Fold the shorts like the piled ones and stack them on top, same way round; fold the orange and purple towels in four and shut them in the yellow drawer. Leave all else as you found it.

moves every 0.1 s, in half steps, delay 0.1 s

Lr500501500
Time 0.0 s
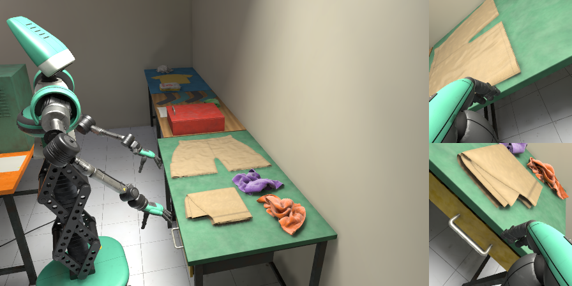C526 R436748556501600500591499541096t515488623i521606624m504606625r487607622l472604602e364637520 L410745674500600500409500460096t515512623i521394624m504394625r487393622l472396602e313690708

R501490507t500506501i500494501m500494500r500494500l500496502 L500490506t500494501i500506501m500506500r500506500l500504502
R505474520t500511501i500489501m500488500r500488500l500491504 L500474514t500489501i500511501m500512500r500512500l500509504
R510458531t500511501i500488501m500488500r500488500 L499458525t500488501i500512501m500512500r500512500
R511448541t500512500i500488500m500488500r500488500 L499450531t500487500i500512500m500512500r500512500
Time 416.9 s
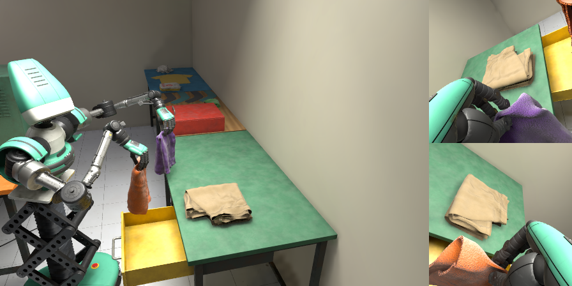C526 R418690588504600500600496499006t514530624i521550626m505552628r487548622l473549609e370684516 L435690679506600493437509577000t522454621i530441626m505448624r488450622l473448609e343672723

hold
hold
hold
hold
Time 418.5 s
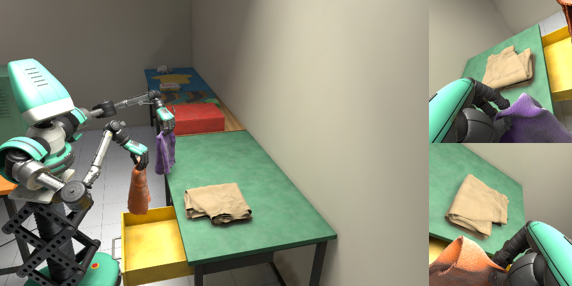C526 R418690588504600500600496499006t514530624i521550626m505552628r487548622l473549609e370684516 L435690679506600493437509577000t522454621i530441626m505448624r488450622l473448609e343672723

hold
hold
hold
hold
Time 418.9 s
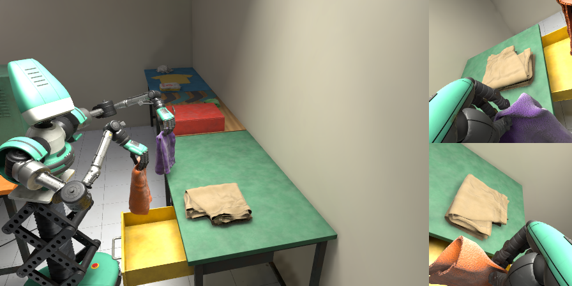C526 R418690588504600500600496499006t514530624i521550626m505552628r487548622l473549609e370684516 L435690679506600493437509577000t522454621i530441626m505448624r488450622l473448609e343672723

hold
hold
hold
R499500482500496500500e491490476
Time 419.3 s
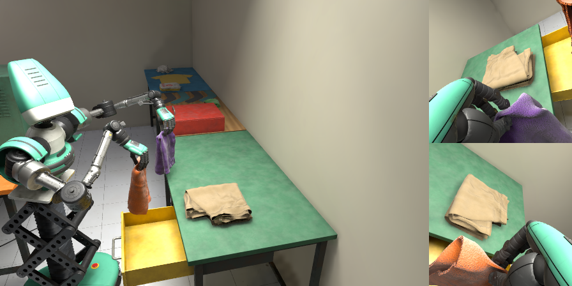C526 R418690588504600500600496499006t514530624i521550626m505552628r487548622l473549609e370684516 L435690679506600493437509577000t522454621i530441626m505448624r488450622l473448609e343672723

R500500462500490500500e479482451
R502500443501486501500e468490440
R502502435500482503500e459502439
R501506434500482503500e454506439
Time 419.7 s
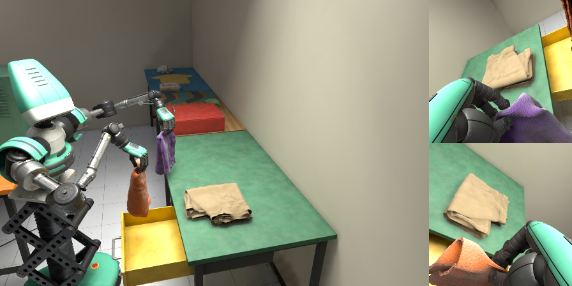C526 R419690579503600500600497507006t514530624i521550626m505552628r487548622l473549609e364682505 L435690679506600493437509577000t522454621i530441626m505448624r488450622l473448609e343672723

R501508436501482501500
R499510441501482501500
R499510443500482503500
R500512445500482503500
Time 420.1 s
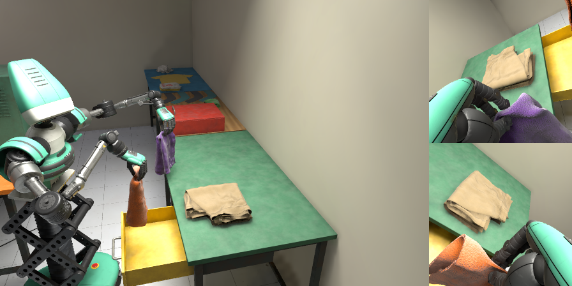C526 R419692566501600501598499520006t515530624i521551626m505551628r487548622l473549609e354683494 L435690679506600493437509577000t522454621i530441626m505448624r488450622l473448609e343672723

R500512448499480501500e459508468
R499516449500480500500e456512470
R497522450500480500500
R497532450501478501500
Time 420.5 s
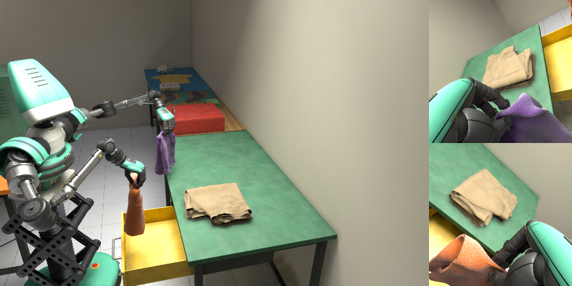C526 R419696555500600500594499534006t516531624i521551626m505551628r487548622l473549609e345685487 L435690679506600493437509577000t522454621i530441626m505448624r488450622l473448609e343672723

R496538452501478501500
R494544456500478500500
R496548463500478500500
R497550473500480500500
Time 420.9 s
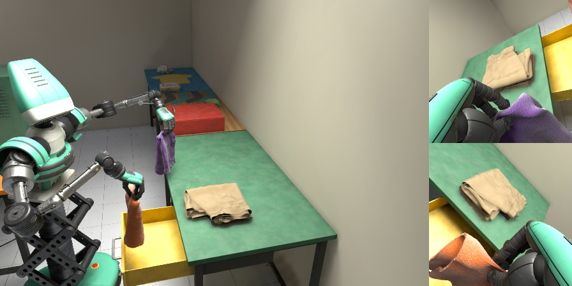C526 R418706544500600500586500551005t517531625i521551626m505551628r487548622l473549609e335685482 L435690679506600493437509577000t522454621i530441626m505448624r488450622l473448609e343672723

R496550484500484500500
R496552493
R497554497499498501500
R499556499
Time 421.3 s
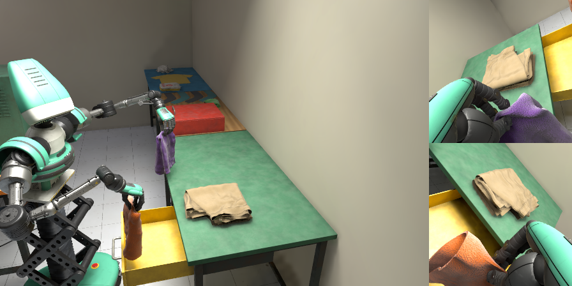C526 R417716541500600500582500557005t517531625i521551626m505551628r487548622l473549609e330687480 L435690679506600493437509577000t522454621i530441626m505448624r488450622l473448609e343672723

R499558499499500501500
R497562500497500503500
R497562500
R500552500
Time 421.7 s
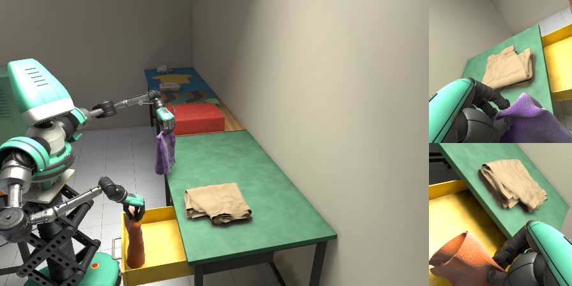C526 R417729541498600498582503557005t517531625i521551626m505551627r487548622l473549609e329690481 L435690679506600493437509577000t522454621i530441626m505448624r488450622l473448609e343672723

R500536500
R500516500500500500500
hold
hold
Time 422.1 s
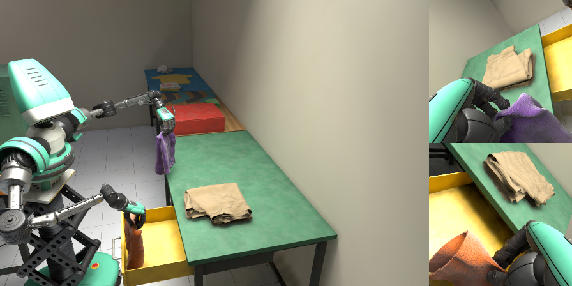C526 R417736541498600498582503557005t517531625i521551626m505551627r487548622l473549609e329692481 L435690679506600493437509577000t522454621i530441626m505448624r488450622l473448609e343672723

hold
hold
hold
R499498501
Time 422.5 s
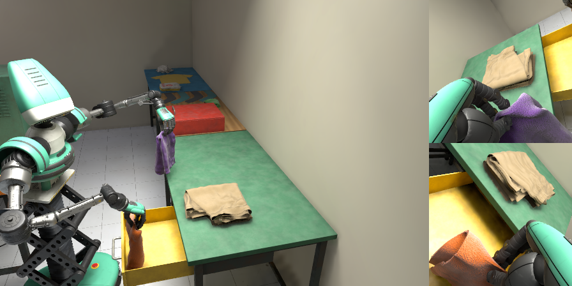C526 R417736541498600498582503557005t517531625i521551626m505551627r487548622l473549609e329692481 L435690679506600493437509577000t522454621i530441626m505448624r488450622l473448609e343672723

hold
hold
hold
hold
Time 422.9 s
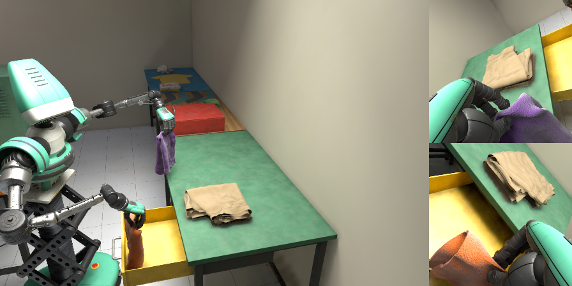C526 R417736541498600498582503557005t517531625i521551626m505551627r487548622l473549609e329692481 L435690679506600493437509577000t522454621i530441626m505448624r488450622l473448609e343672723

hold
hold
hold
hold
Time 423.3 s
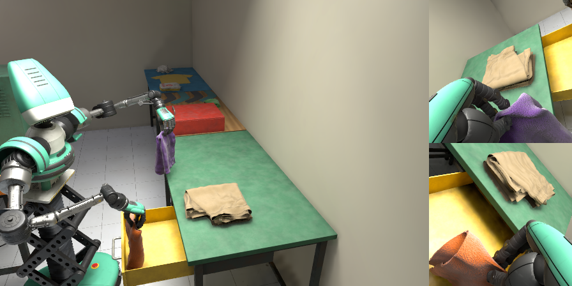C526 R417736541498600498582503557005t517531625i521551626m505551627r487548622l473549609e329692481 L435690679506600493437509577000t522454621i530441626m505448624r488450622l473448609e343672723

hold
hold
hold
hold
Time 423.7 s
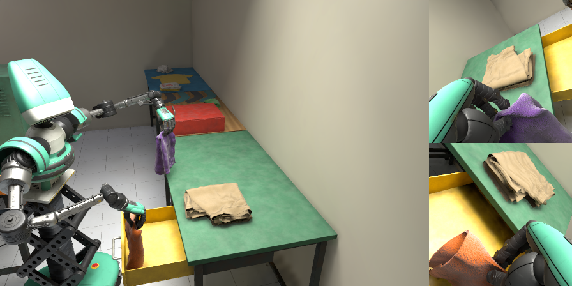C526 R417736541498600498582503557005t517531625i521551626m505551627r487548622l473549609e329692481 L435690679506600493437509577000t522454621i530441626m505448624r488450622l473448609e343672723

hold
hold
hold
hold
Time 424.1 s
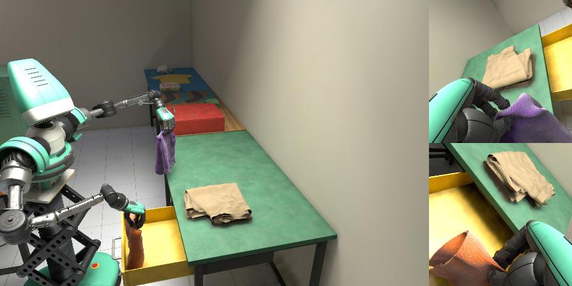C526 R417736541498600498582503557005t517531625i521551626m505551627r487548622l473549609e329692481 L435690679506600493437509577000t522454621i530441626m505448624r488450622l473448609e343672723

hold
R499500499
R490506498499500501500
R482514495500502503500
R480524497500504503500
R484530498497506503500
